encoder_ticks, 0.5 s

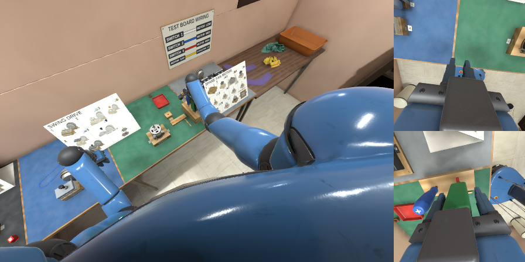R joints 2 41 52 -4 -92 73, 671 -253 1008, 2 -7 -100, -97 -26 0, 70. L joints 21 5 116 2 -109 -8, 461 354 1048, 20 5 -98, 21 -98 0, 22. Torso joints 832. Base. Camera 91 -26 1740, 45 -19 -87, -39 -92 0
2070,2519,2642,1999,999,2875,70,2286,2102,3366,2068,813,1957,22,832,0,0,2048

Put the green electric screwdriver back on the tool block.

1978,2471,2725,1998,956,2964,70,2285,2102,3366,2068,813,1958,22,832,0,0,2048
